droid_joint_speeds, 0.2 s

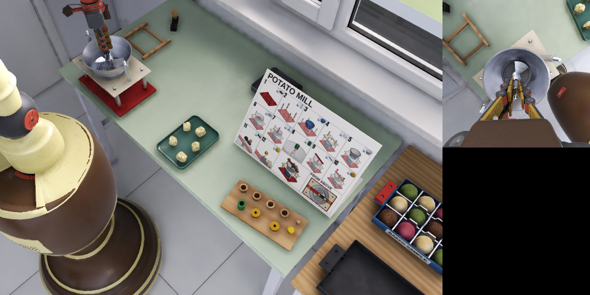R joints 0 0 30 111 0 40 59, 475 5 209, -1 0 -100, -86 -52 0, 11. Torso joints 182. Base. Camera -400 -725 1254, 50 17 -85, 33 -94 0

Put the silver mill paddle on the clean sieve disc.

[-0.01, 0.02, 0.03, 0.00, 0.00, -0.06, 0.00, 0.95, 0.000, 0.000, 0.000, 0.00]
